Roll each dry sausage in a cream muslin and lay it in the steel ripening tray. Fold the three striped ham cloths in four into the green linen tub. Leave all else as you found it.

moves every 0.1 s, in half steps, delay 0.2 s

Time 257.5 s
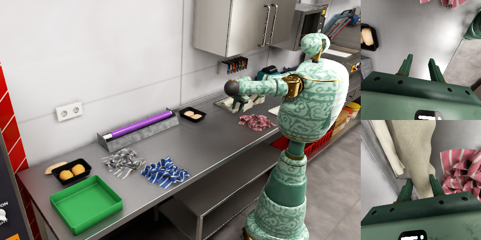C529 R649743783466587537558550435043e734693786 L605731706488598512566518427042e579661634

hold
hold
hold
hold
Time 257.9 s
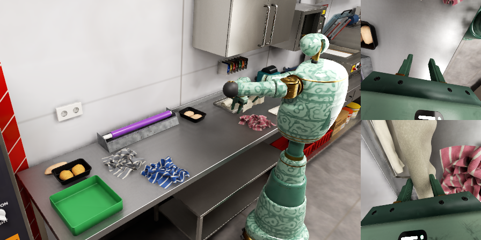C529 R648743781467587537558550436043e733693786 L604731705488598513566518427042e579661634

hold
hold
hold
R502500519
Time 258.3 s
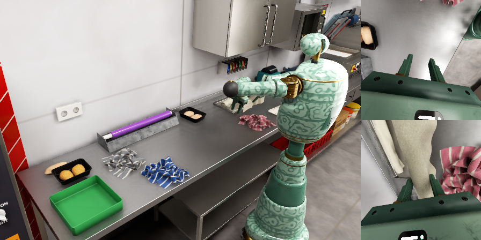C529 R648743781467587537558550436043e734693786 L604731705488598513566518427042e579661634

R501502535
R500504547
R501506551502500502500
R499508555
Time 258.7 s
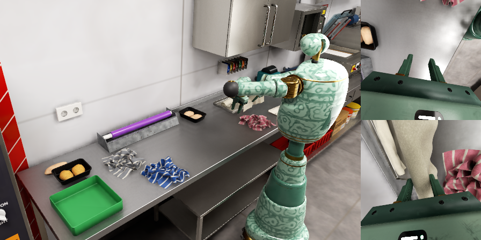C529 R648743786467587537558550436043e735692786 L604731705488598513566518427042e579661634

R496510556
R492510556
R490510555
R486512556502500502500
